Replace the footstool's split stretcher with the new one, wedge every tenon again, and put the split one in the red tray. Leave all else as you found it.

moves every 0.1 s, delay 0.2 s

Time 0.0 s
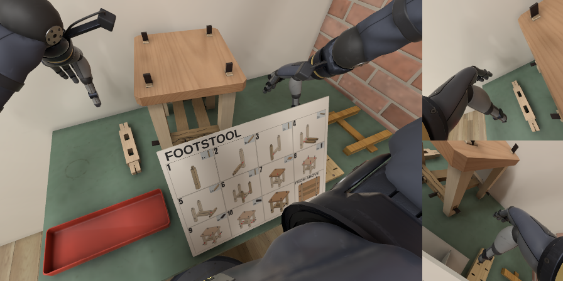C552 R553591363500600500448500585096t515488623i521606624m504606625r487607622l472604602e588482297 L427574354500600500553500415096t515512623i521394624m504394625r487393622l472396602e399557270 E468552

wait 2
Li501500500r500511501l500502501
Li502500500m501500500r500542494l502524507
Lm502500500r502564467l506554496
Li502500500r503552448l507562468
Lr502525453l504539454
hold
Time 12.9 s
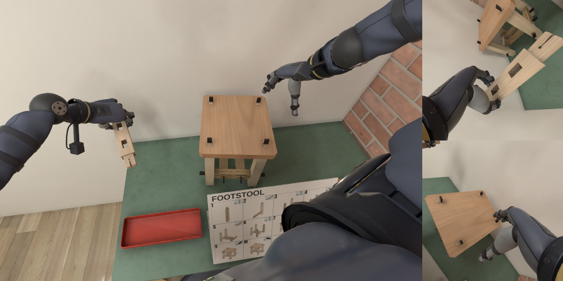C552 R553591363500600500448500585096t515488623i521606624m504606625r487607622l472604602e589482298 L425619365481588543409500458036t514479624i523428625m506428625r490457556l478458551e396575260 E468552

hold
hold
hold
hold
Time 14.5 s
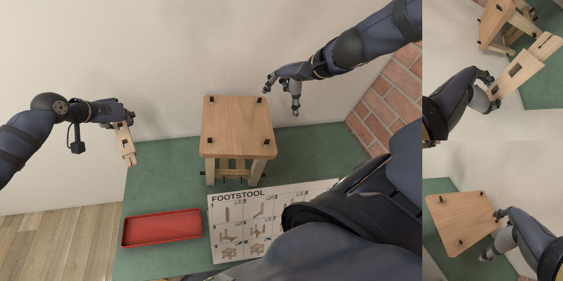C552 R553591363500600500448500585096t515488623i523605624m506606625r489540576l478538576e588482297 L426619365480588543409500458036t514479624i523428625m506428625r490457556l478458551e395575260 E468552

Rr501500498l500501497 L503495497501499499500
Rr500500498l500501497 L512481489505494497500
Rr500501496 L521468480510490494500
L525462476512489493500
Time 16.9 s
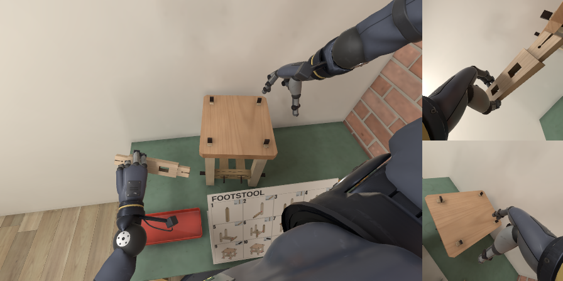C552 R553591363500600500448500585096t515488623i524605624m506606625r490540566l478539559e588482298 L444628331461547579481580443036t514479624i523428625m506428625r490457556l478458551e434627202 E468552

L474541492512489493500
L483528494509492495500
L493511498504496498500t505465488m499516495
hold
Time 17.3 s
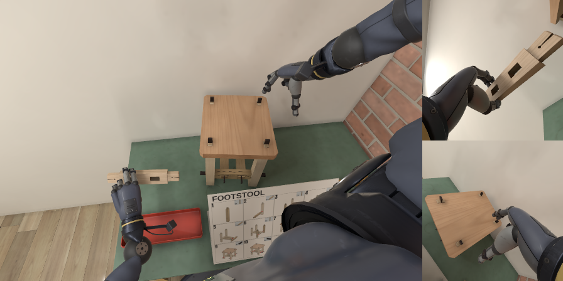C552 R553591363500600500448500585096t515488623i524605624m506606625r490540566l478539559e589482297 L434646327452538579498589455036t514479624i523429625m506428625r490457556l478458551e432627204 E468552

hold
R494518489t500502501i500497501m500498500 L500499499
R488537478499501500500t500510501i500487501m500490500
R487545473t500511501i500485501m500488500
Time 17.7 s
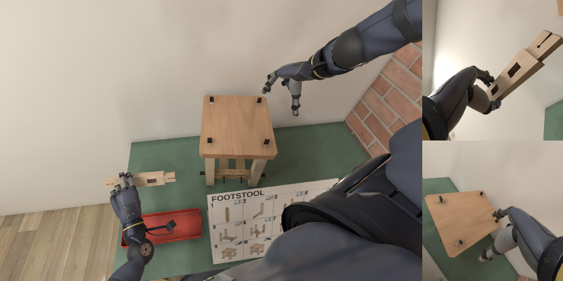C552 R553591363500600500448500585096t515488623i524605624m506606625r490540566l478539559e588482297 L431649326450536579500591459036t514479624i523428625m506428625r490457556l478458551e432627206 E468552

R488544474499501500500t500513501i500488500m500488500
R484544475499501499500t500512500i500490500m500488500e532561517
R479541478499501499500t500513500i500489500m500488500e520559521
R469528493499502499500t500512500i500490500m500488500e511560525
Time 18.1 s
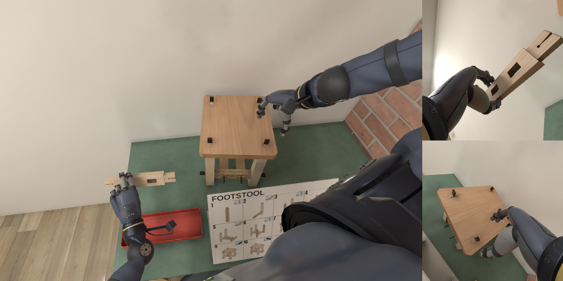C552 R547608353500600498449501586079t515499624i524590626m506595625r490540566l478539559e609504301 L431649326450536579500591458036t514479624i523428625m506428625r490457556l478458551e431627206 E468552

R461515509499503499500t500505500i500499500m500498500
R460504520499503499500t501516498i499494499m500493498r500501498l501500498
R464498524498503500500t500499500i500499500m500499500r499500500l501500500e498596511
R464494527498502500500t500511499i499491499m500492499r500500499l500500499e480599512
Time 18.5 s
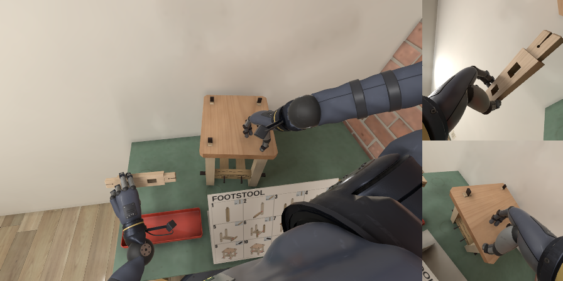C552 R536621350501600497451503587053t515513625i524580626m506582625r490540566l478539559e615531312 L432649326450536579501591458036t514479624i523428625m506428625r490457556l478458551e432627206 E468552

R459493528498502499500t499496501i500501500m501499501r500500501l500500501e462589519
R455494528498502499500
R453494529498502499500t500495500
R454494528499503499500m500501500
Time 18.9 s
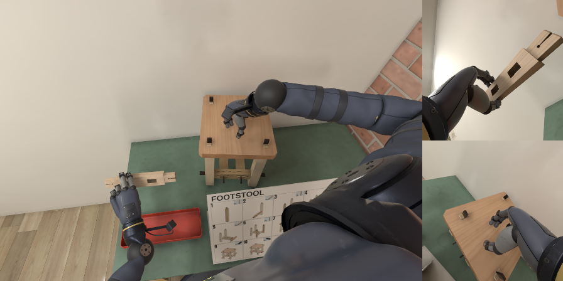C552 R519619361501600494455506589040t515521624i523575625m506577625r490540565l479539559e607571318 L431649326450536579500591458036t514479624i523428625m506428625r490457556l478458551e431627206 E468552

R454494525498503499500
R454499512497505499500
R454506493496507499500
R456511477495508498500
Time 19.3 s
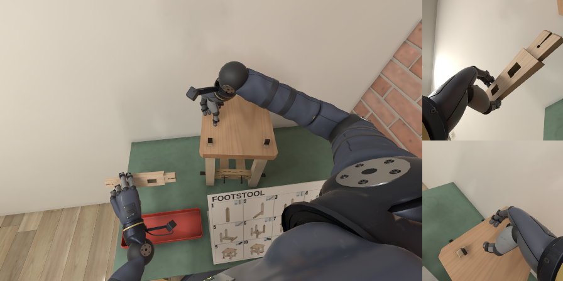C552 R500617372503599490458511590048t515516624i523578625m507578625r490540566l479539559e583588329 L432649326450536579501591458036t514479624i523428625m506428625r490457556l478458551e432627206 E468552

R458512471494509498500
R460513469494509498500
R460514469494509498500
R460514469493509498500e457510495
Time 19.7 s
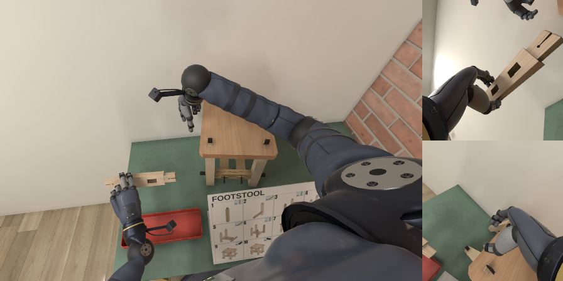C552 R481620366504598481469519593048t515516624i523578625m507578625r490540566l479539559e561594332 L432649326450536579501591458036t514479624i523428625m506428625r490457556l478458551e432627206 E468552

R460514469493508498500e457508493
R460514469493508498500e457508490
R460514468493509498500e457507487
R460514468494509498500e460500490
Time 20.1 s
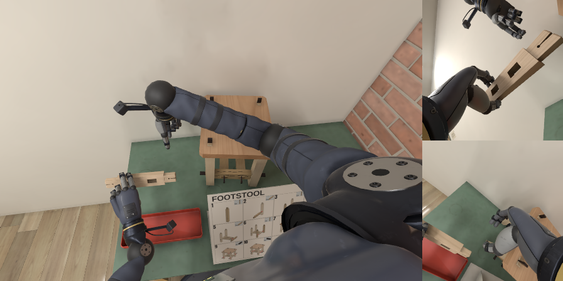C552 R464626352503596471482529594048t515516624i523578625m507578625r490540566l479539559e542599330 L432649326450536579501591458036t514479624i523428625m506428625r490457556l478458551e432627206 E468552

R460513469494508498500e464490497
R471510478495506499500e475489501
R487504490e489494501
hold
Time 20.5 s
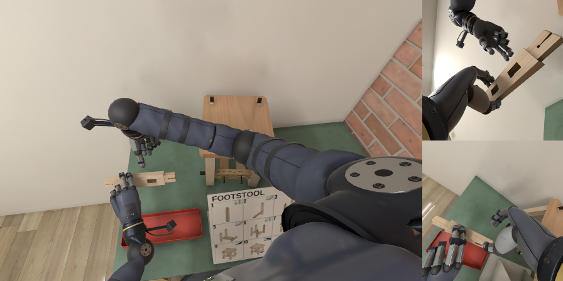C552 R445633337502592461496539592048t515516624i523578625m507578625r490540566l479539559e523597327 L432649326450536579501591458036t514479624i523428625m506428625r490457556l478458551e432627206 E468552

hold
hold
hold
R499509498499498501500e505500502
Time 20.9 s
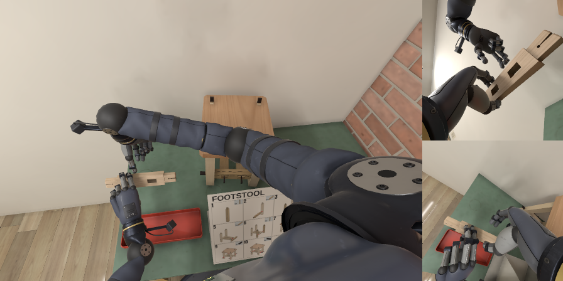C552 R443633336501591460497540591048t515516624i523578625m507578625r490540566l479539559e522597327 L432649326450536579501591458036t514479624i523428625m506428625r490457556l478458551e432627206 E468552

R499517496498495502500e508499504
R499520495498494503500e509502502
R499519495498495503500
R500518494499496502500
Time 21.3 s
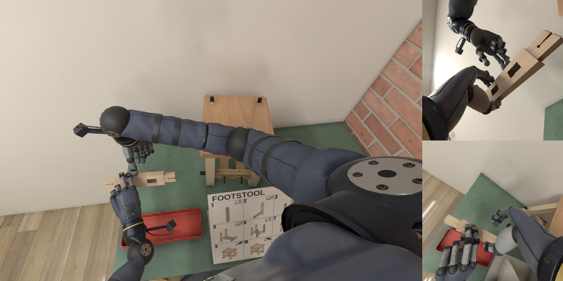C552 R443637335502591458493542591048t515516624i523578625m507578625r490540566l479539559e524597328 L432649326450536579501591458036t514479624i523428625m506428625r490457556l478458551e432627206 E468552

R499515493
R500514493
R500512493
R500508496
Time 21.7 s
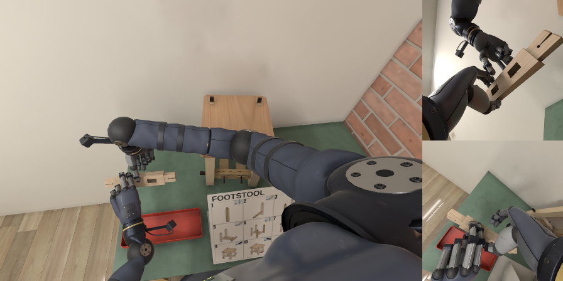C552 R442644332501590457487543589048t515516624i523578625m507578625r490540566l479539559e526599326 L432649326450536579501591458036t514479624i523428625m506428625r490457556l478458551e432627206 E468552

hold
hold
hold
Rt500505500i500495500m500495500
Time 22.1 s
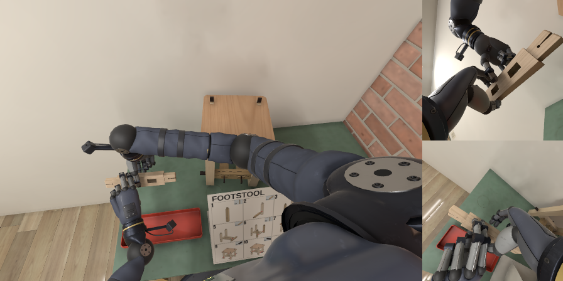C552 R442648331501590457487543589048t515516624i523578625m507578625r490540566l479539559e526601325 L432649326450536579501591458036t514479624i523428625m506428625r490457556l478458551e432627206 E468552

hold
Rt500505500m500495500
Rt500504500i500496500m500495500
Rt500503500i500496500m500495500
Rt500503500i500496500m500495500
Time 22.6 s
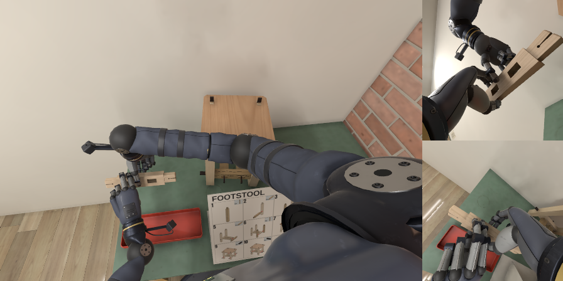C552 R442648331501590457487543589038t515520624i523574625m507573625r490540566l479539559e526601325 L432649326450536579501591458036t514479624i523428625m506428625r490457556l478458551e432627206 E468552

Rt500503500i500496500m500495500
Rt500504500i500496500m500495500
Rt500504500i500496500m500495500
Rt500504500i500496500m500495500
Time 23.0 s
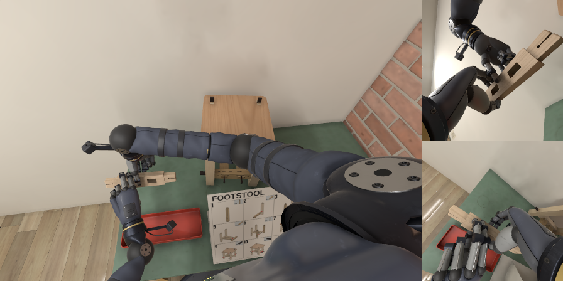C552 R442648331501590457487543589029t515524624i523568625m506567625r490540566l479539559e526601325 L432649326450536579501591458036t514479624i523428625m506428625r490457556l478458551e432627206 E468552

Rt500504500i500496500m500495500
Rt500501500i500496500m500501500
Rt500499500i500496500m500501500
Rt500506498i500498499m500496498
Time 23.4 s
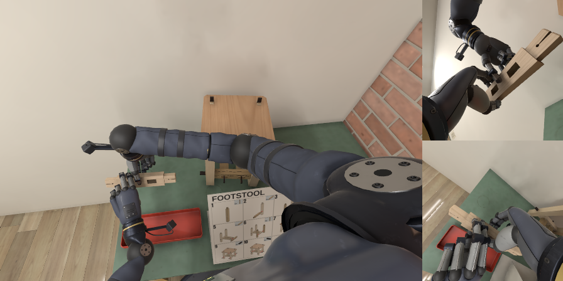C552 R442648331501590457487543589022t515527625i523564625m507563626r490540566l479539559e526601325 L432649326450536579501591458036t514479624i523429625m506428625r490457556l478458551e432627206 E468552

Rt501517495i499493497m499490496r500500497l500500498
Rt502527491i498489496m499486494l501500497
Rt503528490i498487496m499486494r500500497
Rr500500497l501501497
Rm499486494r500500497
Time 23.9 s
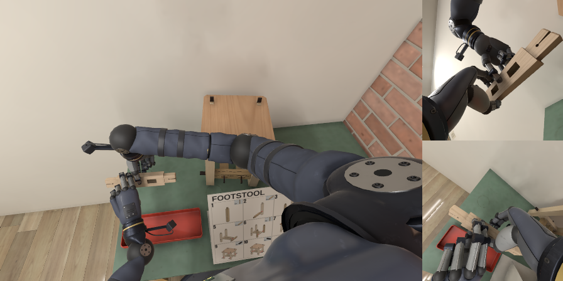C552 R442648331501590457487543589019t515529624i523563625m506562625r490540564l479539557e526601325 L432649326450536579501591458036t515479624i523428625m506428625r490457556l478458551e432627206 E468552

Rl500500498
Rr500500497l500500498
Lt503481496i499509498m500508498
Rr500501497l500501498 Lt499500500i500501500m500501500
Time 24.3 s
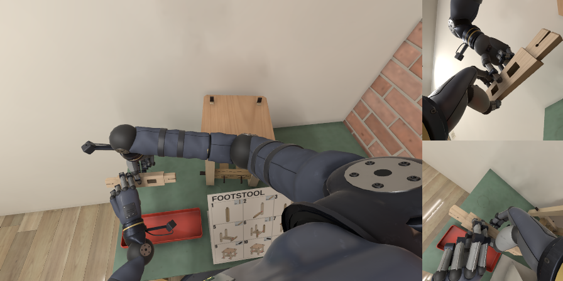C552 R442648331501590457487543589018t515529624i523563625m506562625r490540561l479540554e526601325 L432649326450536579501591458036t515479624i523428625m506428625r490457556l478458551e432627206 E468552

Lt500501500i500498500m500499500
Lt500502500i500497500m500497500
Rr499501498l500501499 Lt500502500i500496500m500496500
Lt500507500i500493500m500492500r500501502l500500501
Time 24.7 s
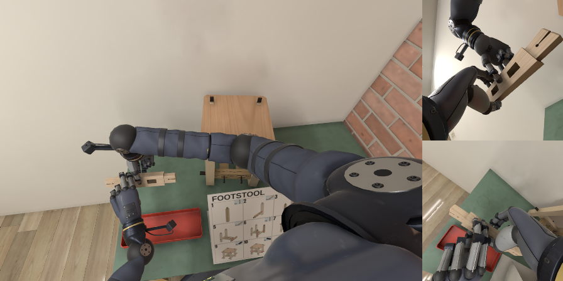C552 R442648331501590457487543589018t515529624i523563625m506562625r490541558l479541552e526601325 L432649326450536579501591458041t514482624i523426625m506426626r490457556l478458551e432627206 E468552

Lt500510500i500492500m500491500r500500504l500501504
Rt502526490r500502499l500501499 Lt501507500i500493500r500501504l500501503
Lt501503500r500503504l501502505
Lt500499500r500502504l501501503
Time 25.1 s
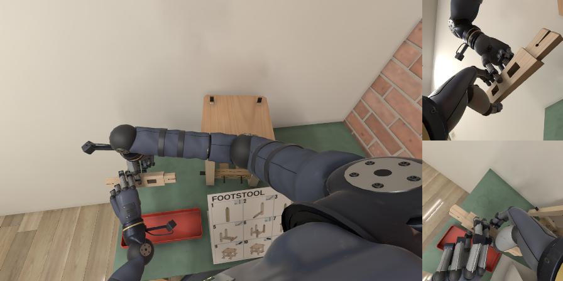C552 R442648331501590457487543589018t516529624i523563625m506562625r490542556l478541551e526601325 L432648326450536579501591459056t514489625i523419625m506418626r490458559l478459554e432627206 E468552

Lt500499500r500502504l500500503
Lr500500502l500500502
Lr500500502
Lr500500502
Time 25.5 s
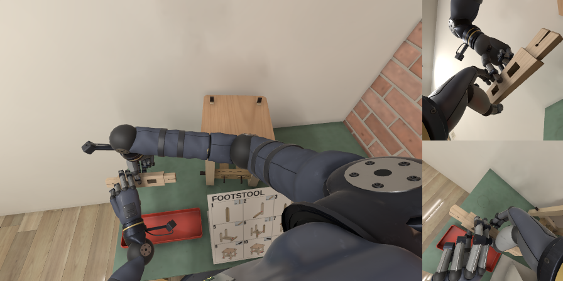C552 R442648331501590457487543589018t515529624i523563625m506562625r490543556l478542551e526601325 L432649326450536579501591458059t515490625i523417625m506416626r490460564l478460558e432627206 E468552

Lr500500502l501500501
L503498496
L507495489
L511492483
L512491481
L512492481
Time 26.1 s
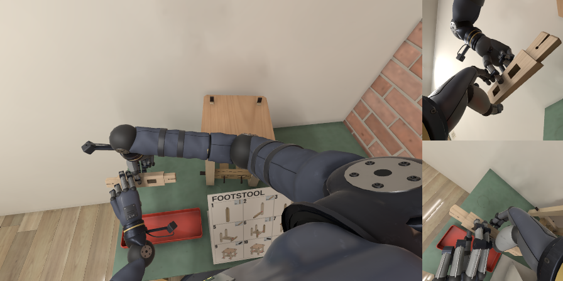C552 R442648331501590457487543589018t515529624i523563625m506562625r490543556l478542551e526601325 L433648324450536579501591458059t515490625i523417625m506416626r490460566l479460559e432627203 E468552

L512492482
L509493486
hold
hold
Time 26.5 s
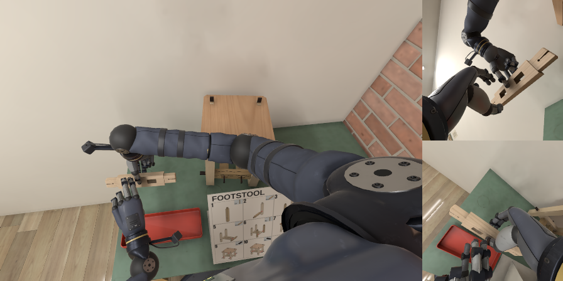C552 R442648331501590457487543589018t515529624i523563625m506562625r490543556l478542551e526601325 L438644316450537579501591458059t515490625i523417625m506416626r490460566l479460559e434627196 E468552

L500500500
hold
L493499492498501499500
Ri498486495 L481499478495503496500
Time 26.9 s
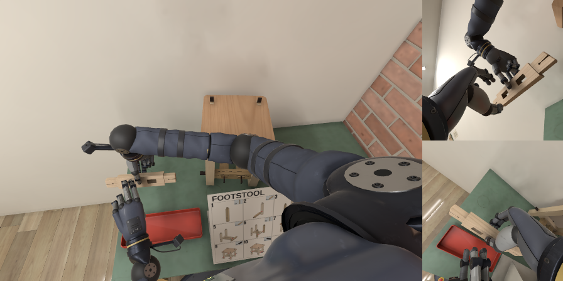C552 R442648331501590457487543589018t515529624i523563625m506562625r490543556l478542551e526601325 L439643315450536579501591458059t515490625i523417625m506416626r490460566l479460559e434626194 E468552

L472499467493505494500
L469499463492505494500
L469498464492505494500e471473461
L470498465492505494500
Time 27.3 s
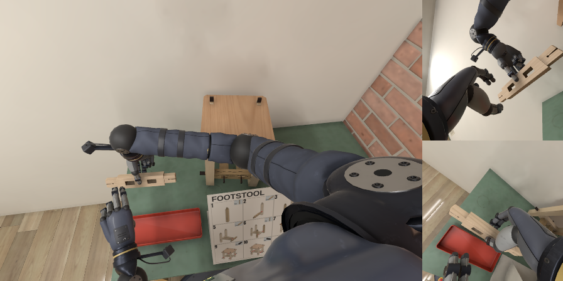C552 R442648331501590457487543589018t515529624i523563625m506562625r490543556l478542551e526601325 L432643307455544578503588453059t515490625i523417625m506416626r490460566l479460559e426622184 E468552

L470498466492505494500
L469499466492505494500
L476499473494503496500
R500499500 L488499486497501498500
